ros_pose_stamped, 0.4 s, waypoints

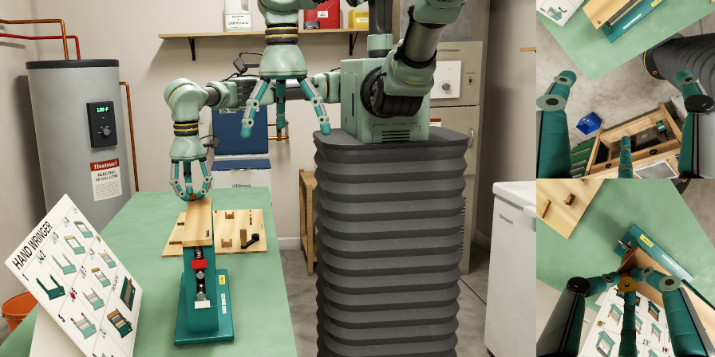R 533 131 233, 0 0 -100, -21 98 0, 21, tips 0 -17 145, 19 6 146, -12 15 146. L 317 412 426, 0 0 -100, 0 -100 0, 142, tips 0 82 147, 71 -41 147, -71 -41 147. Base. Camera 390 1332 539, -4 -97 -22, -100 5 -3
right_pose: {position: {x: 0.5326, y: 0.1306, z: 0.2334}, orientation: {x: 0.107, y: -0.994, z: 0.002, w: 0.001}}
right_gripper: {position: 0.0208}
right_thumb: {thumb_x: 0.0000, thumb_y: -0.0167, thumb_z: 0.1454}
right_index: {index_x: 0.0188, index_y: 0.0057, index_z: 0.1464}
right_middle: {middle_x: -0.0117, middle_y: 0.0148, middle_z: 0.1457}
left_pose: {position: {x: 0.3172, y: 0.4124, z: 0.4261}, orientation: {x: 1.000, y: 0.001, z: -0.001, w: 0.001}}
left_gripper: {position: 0.1421}
left_thumb: {thumb_x: 0.0000, thumb_y: 0.0820, thumb_z: 0.1466}
left_index: {index_x: 0.0711, index_y: -0.0410, index_z: 0.1465}
left_middle: {middle_x: -0.0711, middle_y: -0.0410, middle_z: 0.1465}
base: {forward: 0.0000, left: 0.0000, turn_left: 0.000}

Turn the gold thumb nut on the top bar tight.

right_pose: {position: {x: 0.5316, y: 0.1315, z: 0.2339}, orientation: {x: -0.146, y: -0.989, z: 0.002, w: 0.002}}
right_gripper: {position: 0.0057}
right_thumb: {thumb_x: 0.0010, thumb_y: -0.0018, thumb_z: 0.1374}
right_index: {index_x: -0.0141, index_y: 0.0022, index_z: 0.1282}
right_middle: {middle_x: 0.0080, middle_y: -0.0054, middle_z: 0.1306}
left_pose: {position: {x: 0.3173, y: 0.4129, z: 0.4260}, orientation: {x: 1.000, y: 0.001, z: -0.001, w: 0.001}}
base: {forward: 0.0000, left: 0.0001, turn_left: 0.000}
